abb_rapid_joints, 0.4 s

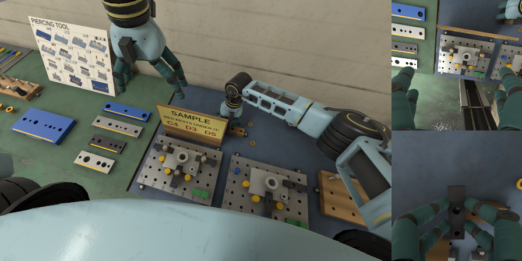R joints 65 18 -86 71 -112 78 -36, 514 -71 54, 1 0 -100, 0 -100 0, 17, tips 18 -17 130, 19 17 130, -19 17 130, -19 -17 130. L joints 116 48 -87 119 116 -100 164, 363 143 396, 0 0 -100, 0 -100 0, 112, tips 19 66 131, 19 -66 131, -19 -66 131, -19 66 131. Torso joints 831. Base. Camera 120 10 653, 48 7 -87, 15 -99 0
T_ROB_R: MoveAbsJ [65.1,18.4,-86.4,71.1,-111.6,78.0,-35.8], vmax, fine, tool0;
T_ROB_R: g_MoveTo 17.5;
T_ROB_R: Set_thumb [18.4,-16.8,129.5];
T_ROB_R: Set_index [18.6,16.9,130.0];
T_ROB_R: Set_middle [-18.6,16.9,130.1];
T_ROB_R: Set_ring [-18.6,-16.8,129.9];
T_ROB_L: MoveAbsJ [115.8,48.2,-86.8,119.3,116.3,-100.5,164.2], vmax, fine, tool0;
T_ROB_L: g_MoveTo 111.7;
T_ROB_L: Set_thumb [18.6,66.1,131.0];
T_ROB_L: Set_index [18.6,-66.1,131.0];
T_ROB_L: Set_middle [-18.6,-66.1,131.0];
T_ROB_L: Set_ring [-18.6,66.1,131.0];
Set_torso [830.6];
Set_base [0.0,0.0,0.0];

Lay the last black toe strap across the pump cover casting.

T_ROB_R: MoveAbsJ [60.8,39.8,-82.3,95.9,-113.5,81.2,6.2], vmax, fine, tool0;
T_ROB_R: g_MoveTo 2.5;
T_ROB_R: Set_thumb [18.4,2.8,120.6];
T_ROB_R: Set_index [18.6,-14.4,113.3];
T_ROB_R: Set_middle [-18.6,-14.3,113.0];
T_ROB_R: Set_ring [-18.6,14.1,113.4];
T_ROB_L: MoveAbsJ [115.8,48.2,-86.8,119.4,116.3,-100.5,164.2], vmax, fine, tool0;
Set_base [0.1,0.0,0.0];
